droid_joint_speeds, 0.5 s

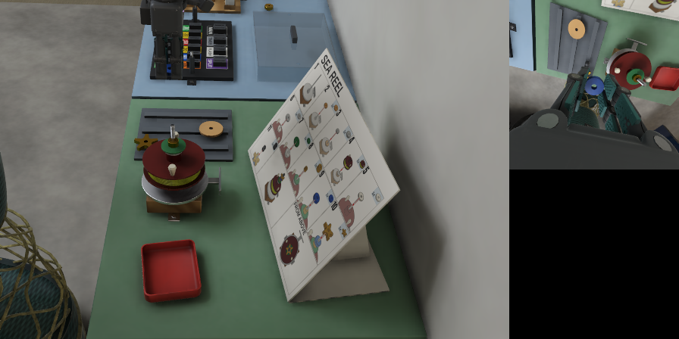R joints 154 3 58 96 -25 -74 46, 549 189 243, -1 -1 -100, 28 -96 1, 28. Torso joints 416. Camera 926 -758 881, -15 73 -67, 97 25 6

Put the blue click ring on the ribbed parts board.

[-0.04, -0.31, 0.12, -0.10, 0.06, 0.13, 0.17, 0.83, 0.001]
